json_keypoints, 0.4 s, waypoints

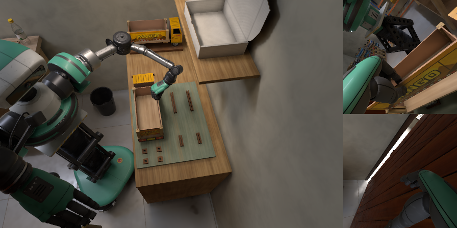R 492 -191 753, 0 0 -100, 100 0 0, 96, tips 15 -12 123, 21 106 124, 4 106 125, -13 107 122, -28 104 102. L 340 420 269, 9 -23 -97, 75 66 -9, 0, tips 15 -39 124, 16 -53 126, 6 -44 65, -10 -42 58, -22 -41 53. Base. Camera 720 -154 1275, -22 45 -87, 88 47 2
{"right": {"points": [492.2, -191.5, 873.2, 433.9, -191.5, 753.3, 549.9, -191.4, 753.1], "thumb": [15.0, -12.0, 123.1], "index": [21.1, 105.6, 124.2], "middle": [4.0, 106.3, 125.3], "ring": [-12.5, 106.7, 121.6], "little": [-28.2, 104.4, 102.2]}, "left": {"points": [329.5, 447.6, 385.5, 347.3, 426.5, 268.3, 332.3, 413.4, 270.1], "thumb": [15.2, -39.0, 124.4], "index": [16.4, -52.8, 125.7], "middle": [6.5, -44.0, 65.0], "ring": [-9.8, -41.7, 58.1], "little": [-21.6, -40.7, 53.0]}, "base": [0.0, 0.0, 0.000]}

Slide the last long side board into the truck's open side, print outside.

{"right": {"points": [492.0, -191.6, 873.3, 433.7, -191.6, 753.4, 549.7, -191.5, 753.2]}, "left": {"points": [329.3, 447.0, 360.4, 347.3, 426.1, 243.2, 332.0, 412.7, 245.0], "thumb": [16.0, -45.5, 122.5], "index": [17.4, -45.7, 123.8], "middle": [6.5, -44.0, 64.9], "ring": [-9.9, -41.8, 57.9], "little": [-21.4, -40.7, 53.0]}, "base": [0.0, 0.1, 0.000]}
